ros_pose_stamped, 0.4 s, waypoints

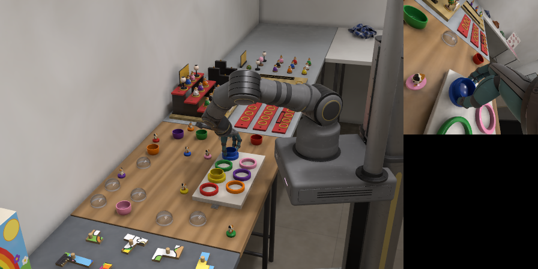R 311 -254 45, 0 0 -100, -70 -71 0, 41, tips 13 11 104, 19 66 105, 3 65 105. Base. Camera 455 1305 936, -2 -89 -46, -100 4 -3
pose: {position: {x: 0.3106, y: -0.2545, z: 0.0445}, orientation: {x: 0.925, y: -0.381, z: -0.001, w: 0.000}}
gripper: {position: 0.0414}
thumb: {thumb_x: 0.0125, thumb_y: 0.0113, thumb_z: 0.1045}
index: {index_x: 0.0185, index_y: 0.0656, index_z: 0.1052}
middle: {middle_x: 0.0032, middle_y: 0.0650, middle_z: 0.1050}
base: {forward: 0.0000, left: 0.0000, turn_left: 0.000}

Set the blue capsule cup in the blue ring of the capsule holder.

pose: {position: {x: 0.3104, y: -0.2540, z: 0.0463}, orientation: {x: 0.925, y: -0.380, z: -0.002, w: 0.001}}
gripper: {position: 0.0405}
thumb: {thumb_x: 0.0125, thumb_y: 0.0103, thumb_z: 0.1045}
index: {index_x: 0.0185, index_y: 0.0667, index_z: 0.1054}
middle: {middle_x: 0.0031, middle_y: 0.0662, middle_z: 0.1052}
base: {forward: 0.0000, left: 0.0001, turn_left: 0.000}
